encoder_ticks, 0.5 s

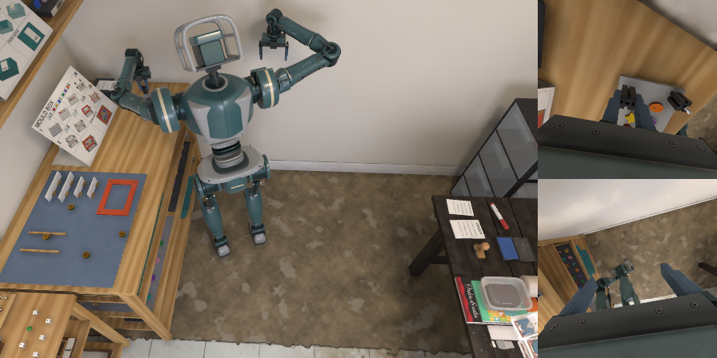R joints 147 80 -125 121 -71 103 -117, 331 -357 287, 1 1 -100, -39 -92 -1, 110. L joints 68 32 -60 58 -115 94 10, 593 294 74, 0 0 -100, -17 -99 0, 23. Torso joints 390. Base. Camera -1120 189 1402, 55 -20 -81, -34 -94 0
3722,2962,628,3428,1236,3224,722,110,2816,2412,1364,2704,736,3118,2161,23,390,0,0,2048

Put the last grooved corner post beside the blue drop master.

3722,2962,628,3428,1236,3224,722,110,2805,2407,1360,2693,732,3100,2157,0,390,0,0,2048
